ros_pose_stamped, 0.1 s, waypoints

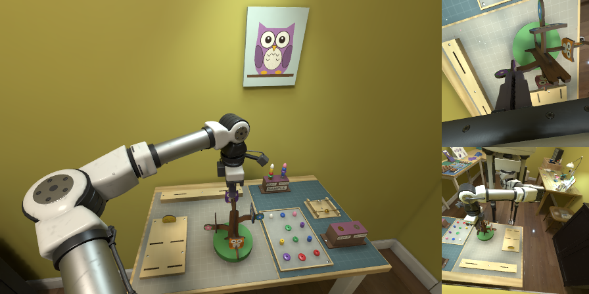R 661 -204 182, 1 -2 -100, -97 24 -1, 3. Base. Camera 255 -29 605, 82 -28 -50, -32 -95 0
pose: {position: {x: 0.6615, y: -0.2044, z: 0.1818}, orientation: {x: 0.615, y: -0.788, z: 0.011, w: 0.002}}
gripper: {position: 0.0033}
base: {forward: 0.0000, left: 0.0000, turn_left: 0.000}

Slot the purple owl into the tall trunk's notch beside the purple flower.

pose: {position: {x: 0.6616, y: -0.2043, z: 0.1798}, orientation: {x: 0.615, y: -0.788, z: 0.008, w: 0.003}}
gripper: {position: 0.0153}
base: {forward: -0.0007, left: 0.0003, turn_left: 0.000}
